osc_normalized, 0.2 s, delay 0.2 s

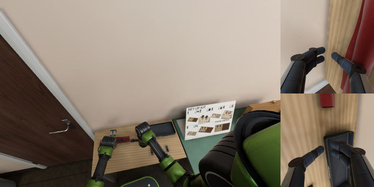R 412 -127 926, 40 -6 -92, 91 -13 40, 14, tips 0 -16 145, 12 15 146, -12 15 146. L 524 72 914, 79 -12 -60, -59 9 -80, 14, tips 0 18 147, 12 -13 147, -12 -13 146. Base. Camera 107 -23 1828, 63 -19 -75, -29 -96 0

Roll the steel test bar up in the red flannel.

[-0.003, 0.000, 0.001, 0.000, 0.000, 0.000, 0.79, 0.000, 0.000, 0.000, 0.000, 0.000, 0.000, 0.000, 0.000, 0.000, -0.141, 0.017, 0.003, 0.000, 0.000, 0.000, 0.82, 0.000, -0.026, -0.007, 0.000, 0.000, 0.000, 0.000, 0.000, 0.000, 0.000, 0.000, 0.000]
